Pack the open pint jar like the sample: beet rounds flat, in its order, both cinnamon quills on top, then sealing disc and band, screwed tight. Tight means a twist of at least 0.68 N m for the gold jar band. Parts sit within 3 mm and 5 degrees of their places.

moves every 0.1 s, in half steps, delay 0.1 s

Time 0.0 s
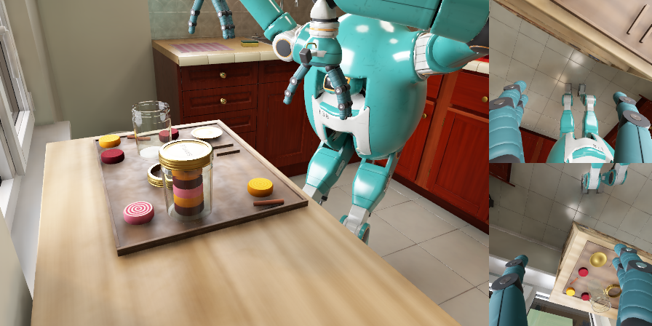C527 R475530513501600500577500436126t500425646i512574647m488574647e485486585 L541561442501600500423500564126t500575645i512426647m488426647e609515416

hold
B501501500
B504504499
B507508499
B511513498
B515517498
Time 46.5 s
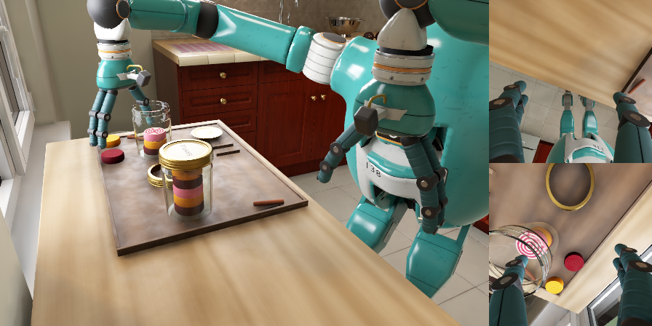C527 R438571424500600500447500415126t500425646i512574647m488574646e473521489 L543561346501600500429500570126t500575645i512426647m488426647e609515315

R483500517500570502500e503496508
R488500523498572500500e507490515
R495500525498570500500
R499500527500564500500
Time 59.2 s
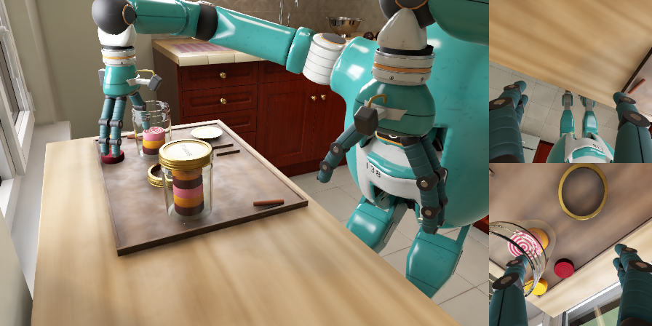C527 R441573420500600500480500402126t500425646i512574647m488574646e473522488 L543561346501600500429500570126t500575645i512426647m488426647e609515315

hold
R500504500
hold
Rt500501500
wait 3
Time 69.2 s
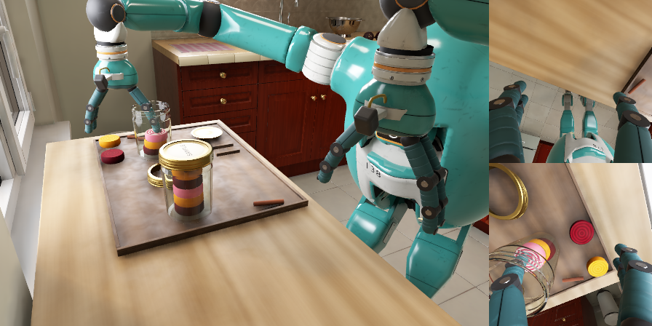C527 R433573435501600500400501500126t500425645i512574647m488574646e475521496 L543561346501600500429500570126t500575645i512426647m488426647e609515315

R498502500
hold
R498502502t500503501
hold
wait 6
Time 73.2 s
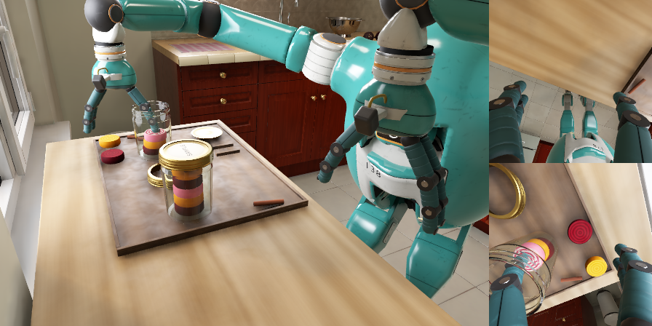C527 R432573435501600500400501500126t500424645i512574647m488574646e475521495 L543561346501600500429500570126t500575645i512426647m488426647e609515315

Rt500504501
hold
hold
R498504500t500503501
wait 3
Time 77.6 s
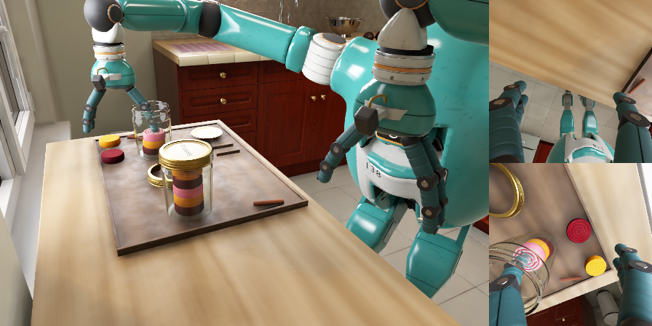C527 R431573436501600500400501500126t500425645i512574647m488574646e475521496 L543561346501600500429500570126t500575645i512426647m488426647e609515315

hold
hold
hold
hold
R498502500
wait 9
R498504502
hold
Rt500502500
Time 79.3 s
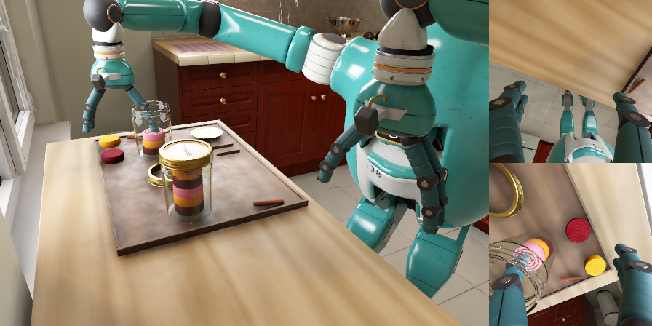C527 R431573436501600500400501500126t500425646i512574647m488574646e475521496 L543561346501600500429500570126t500575645i512426647m488426647e609515315

hold
hold
R500502500
hold
Rt500502501
hold
hold
Rt500503502
hold
R498502500
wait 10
Rt500502501
hold
hold
hold
R498502502t500502500
hold
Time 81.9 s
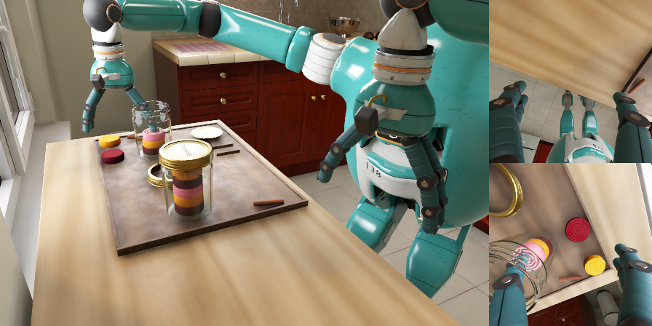C527 R431573436501600500400501500126t500425646i512574647m488574646e475521496 L543561346501600500429500570126t500575645i512426647m488426647e609515315

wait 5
Rt500502501
hold
Rt500503502
hold
Rt500504502
R500498500
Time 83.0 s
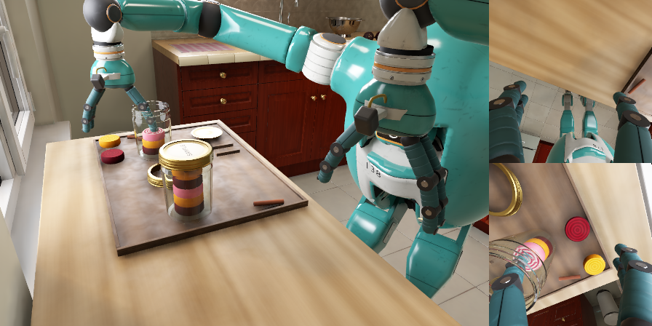C527 R431573436501600500400501500126t500425646i512574647m488574646e475521496 L543561346501600500429500570126t500575645i512426647m488426647e609515315

R500494500
R496494503
R495494505t500501500
R495498507t500498499
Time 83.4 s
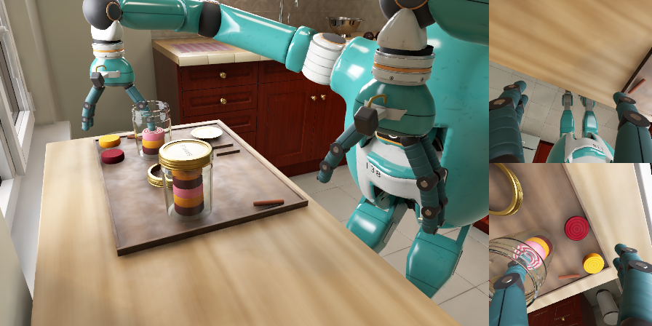C527 R430572437500600500400500500126t500428647i512574647m488574646e475521496 L543561346501600500429500570126t500575645i512426647m488426647e609515315

R495502507
R497506505t500497499
R498506500
R500506500
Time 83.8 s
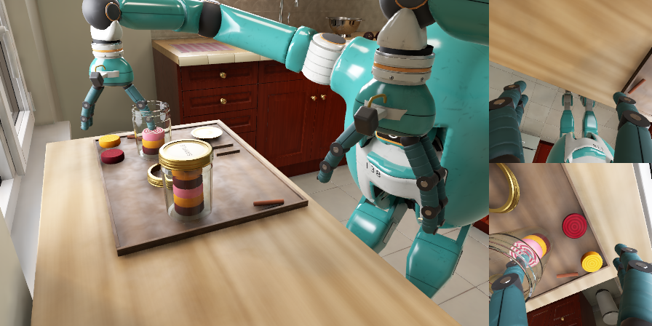C527 R429573438500600500400500500126t500425646i512574647m488574646e476521496 L543561346501600500429500570126t500575645i512426647m488426647e609515315

R500506500
hold
R500504500
Rt500501500
R502502498
hold
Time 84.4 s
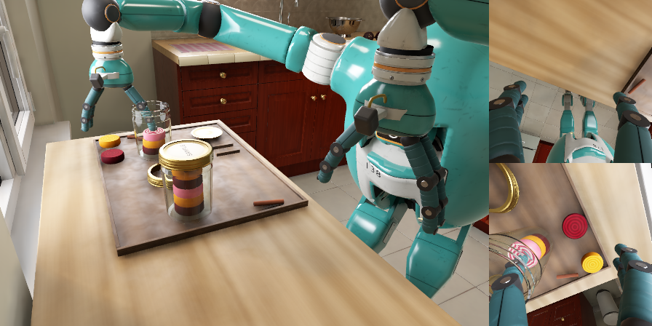C527 R429573438501600500400501500126t500424645i512574647m488574646e476521496 L543561346501600500429500570126t500575645i512426647m488426647e609515315

R502502498
R503502495
hold
Rt500501501
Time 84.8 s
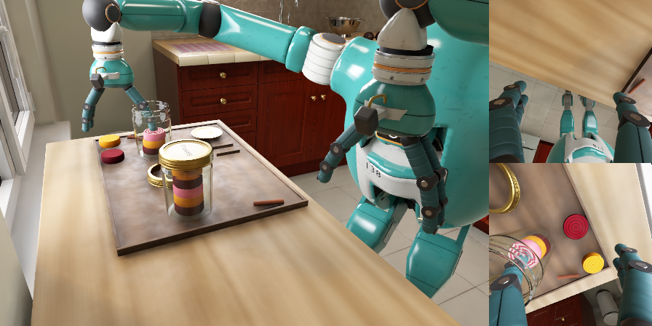C527 R430573438501600500400501500126t500425645i512574647m488574646e476521496 L543561346501600500429500570126t500575645i512426647m488426647e609515315

hold
hold
R504502497
R508502497
R509502496
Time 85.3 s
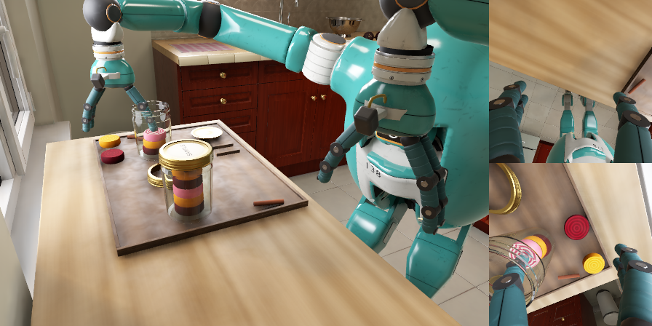C527 R431573437501600500400501500126t500425646i512574647m488574646e476521496 L543561346501600500429500570126t500575645i512426647m488426647e609515315

R509502496
R506504497
Rt500500499
R498504500
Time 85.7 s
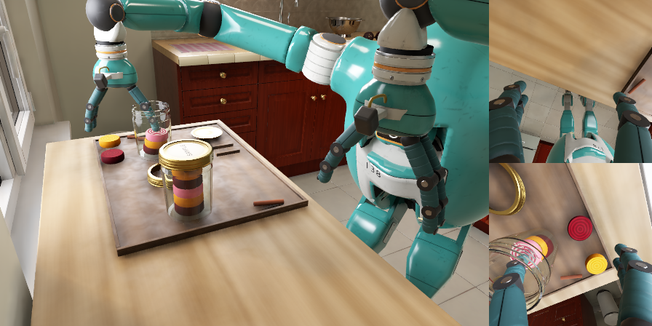C527 R432573437501600500400501500126t500425646i512574647m488574646e476521497 L543561346501600500429500570126t500575645i512426647m488426647e609515315

R496504501
hold
Rt500499500
hold
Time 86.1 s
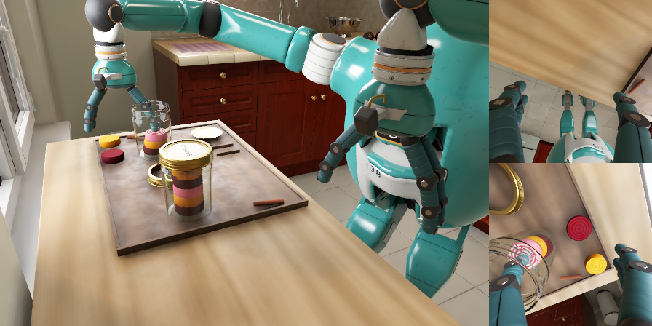C527 R431573437501600500400501500126t500425645i512574647m488574646e476521497 L543561346501600500429500570126t500575645i512426647m488426647e609515315

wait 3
R498502500
Rt500501501
hold
hold
R498502500
hold
Rt500502501
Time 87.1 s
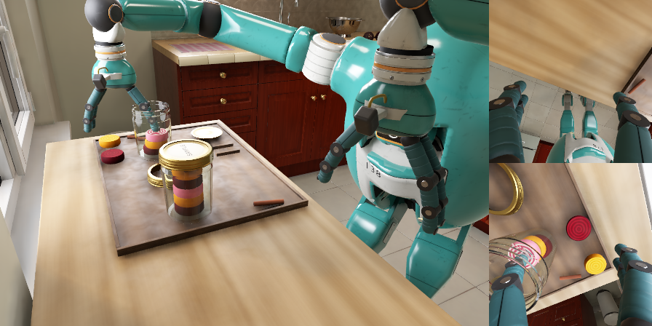C527 R431573437501600500400501500126t500424645i512574647m488574646e476521496 L543561346501600500429500570126t500575645i512426647m488426647e609515315

R498502500
hold
Rt500503501
R498502500
hold
Rt500503501
hold
R496502501t500504501
hold
Rt500504502
hold
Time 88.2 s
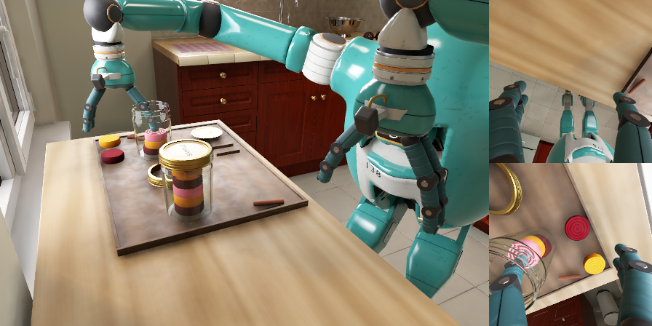C527 R431573437501600500400501500126t500425645i512574647m488574646e476521496 L543561346501600500429500570126t500575645i512426647m488426647e609515315

R498502500
hold
hold
R498504500t500503501
hold
R498502500
R498502500
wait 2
R498502500
hold
R496502501
hold
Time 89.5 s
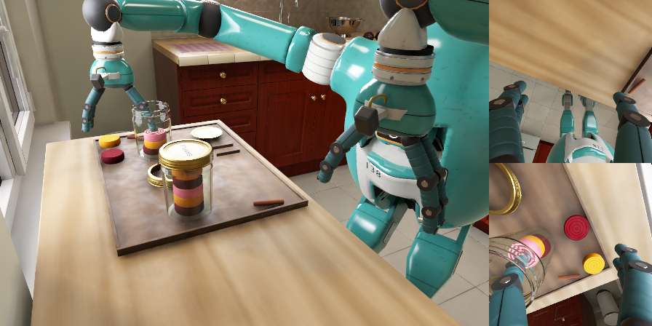C527 R430573437501600500400501500126t500425646i512574647m488574646e475521496 L543561346501600500429500570126t500575645i512426647m488426647e609515315

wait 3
R498504500t500503501
hold
R498502500
R498502500
R496502501
hold
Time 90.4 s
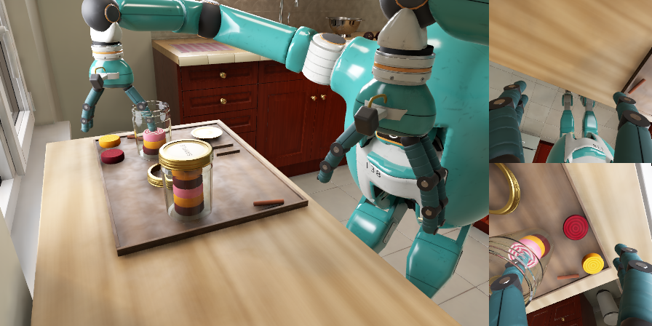C527 R430573437501600500400501500126t500425645i512574647m488574646e475521496 L543561346501600500429500570126t500575645i512426647m488426647e609515315

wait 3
R498502500
hold
hold
R500498500
R504494499
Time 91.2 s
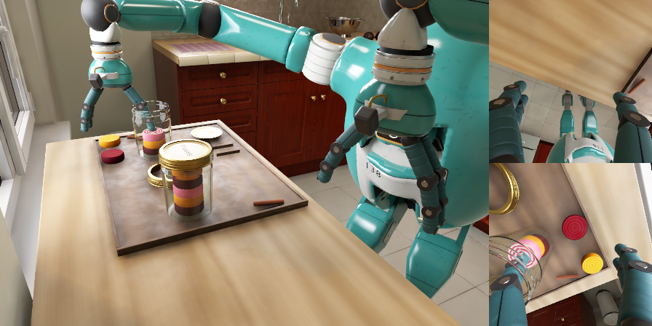C527 R429573437501600500400501500126t500425645i512574647m488574646e475521496 L543561346501600500429500570126t500575645i512426647m488426647e609515315

R506490499
R506490497500498502500
R504492487500486500500t500499499
R504498477500472500500t500498499e497494486
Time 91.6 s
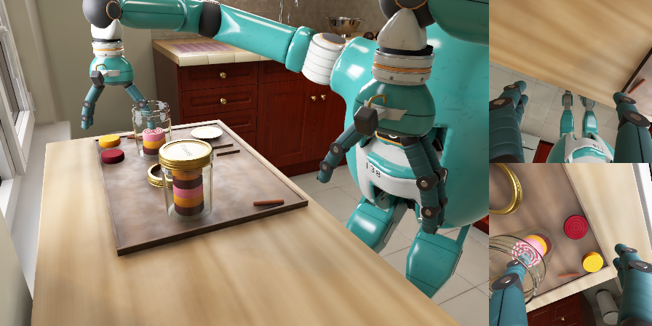C527 R430572437500600500400500499126t500427646i512574647m488574646e476521496 L543561346501600500429500570126t500575645i512426647m488426647e609515315

R505500471500458500500
R508500466500446500500t500498500
R514500463500438500500
R517500462500434500500
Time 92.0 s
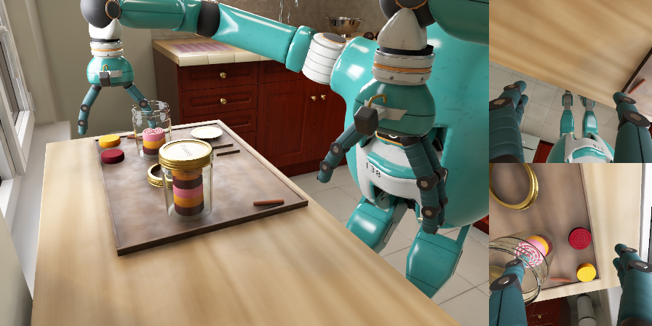C527 R432571431500600500405500469126t500425645i512574647m488574646e474520492 L543561346501600500429500570126t500575645i512426647m488426647e609515315

R524500463500430500500
R528500466500430500500
R531500472500430500500
R536500475500430500500e499494492
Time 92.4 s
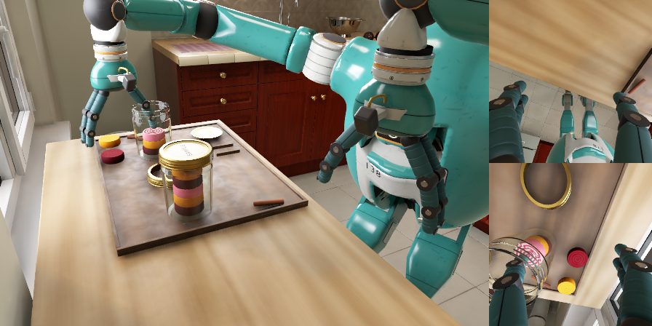C527 R437571423500600500433500426126t500425646i512574647m488574646e473521488 L543561346501600500429500570126t500575645i512426647m488426647e609515315

R539500481500430500500e502492502
R540500486500430498500
R542500494502430498500
R543500500500430500500
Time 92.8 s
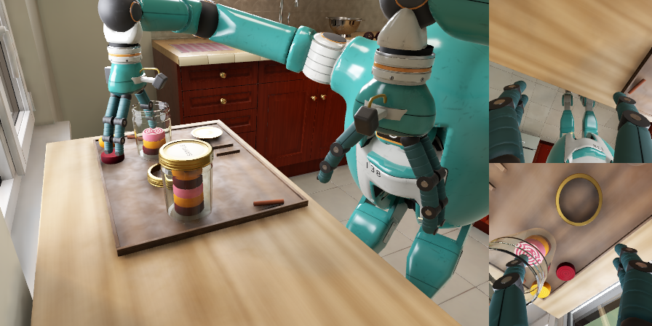C527 R445571419500600500480500402126t500425646i512574647m488574646e473520488 L543561346501600500429500570126t500575645i512426647m488426647e609515315

R540500507500432500500
R539500513500432500500
R534500518500432498500
R529500523502436498500
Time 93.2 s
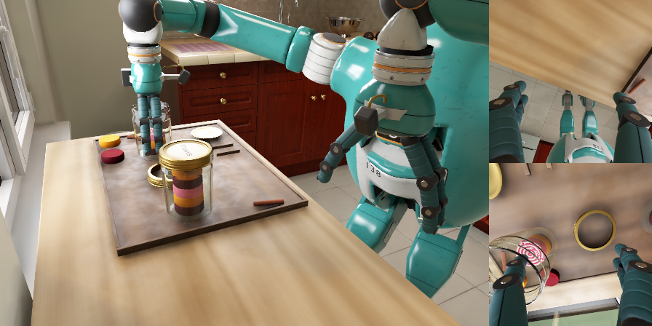C527 R454571420499600500533500406126t500425646i512574647m488574646e474520492 L543561346501600500429500570126t500575645i512426647m488426647e609515315

R522502522502444500500
R518504519500454500500
R511504516500466500500
R506500511500478500500
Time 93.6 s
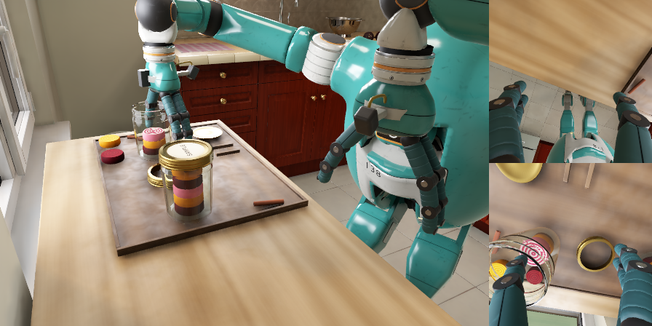C527 R459572425500600500569500428126t500425646i512574647m488574646e476520498 L543561346501600500429500570126t500575645i512426647m488426647e609515315

R503500506500488500500
R500500502
hold
hold
